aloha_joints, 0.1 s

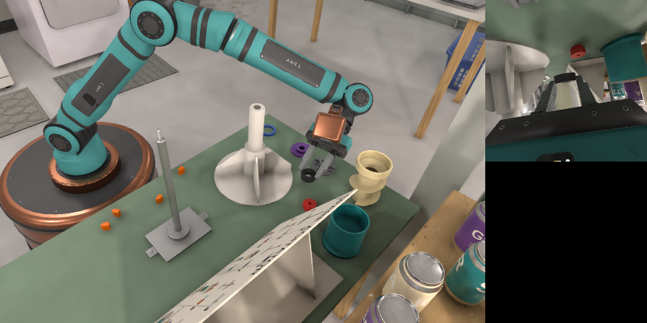R joints -22 38 76 -50 98 124, 902 158 83, -7 -85 -53, 100 -8 0, 38. Base. Camera 1092 -475 724, -39 61 -69, 84 55 2
[-0.385, 0.655, 1.323, -0.875, 1.708, 2.169, 0.35, 0.000, 0.000, 0.000]

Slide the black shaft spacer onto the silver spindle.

[-0.381, 0.525, 1.413, -0.959, 1.595, 2.029, 0.32, 0.000, 0.000, 0.000]
